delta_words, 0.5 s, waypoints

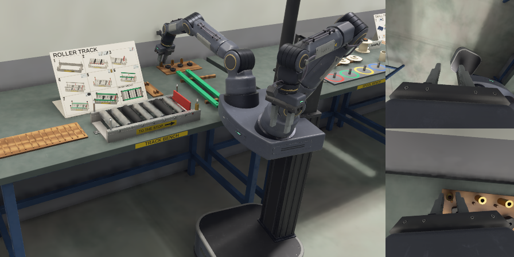R -127 943 2437, -21 95 23, 74 0 67, 28. L 310 648 1192, 0 100 0, -68 0 73, 43. Base. Camera 981, 3 49 87, 100 -6 0

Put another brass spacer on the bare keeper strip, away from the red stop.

R right 0 close 28 L right 0 B500500500
